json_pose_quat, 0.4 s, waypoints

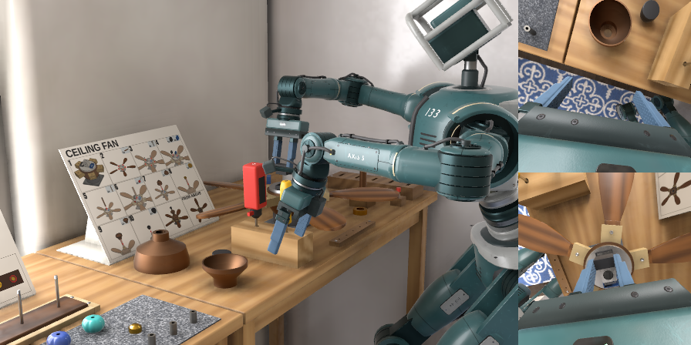R 473 -164 957, 11 18 -98, 85 -52 0, 33. L 446 297 905, 31 -15 -94, -42 -91 0, 110. Base. Camera 403 1609 1358, 7 -97 -23, -100 -7 -1
{"right": {"position": [0.473, -0.164, 0.957], "rotation": [0.052, -0.867, -0.487, -0.094], "gripper": 0.033}, "left": {"position": [0.446, 0.297, 0.905], "rotation": [0.038, 0.961, -0.214, 0.171], "gripper": 0.110}, "base": [0.000, 0.000, 0.000]}

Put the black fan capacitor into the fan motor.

{"right": {"position": [0.472, -0.163, 0.955], "rotation": [0.052, -0.864, -0.492, -0.092], "gripper": 0.000}}
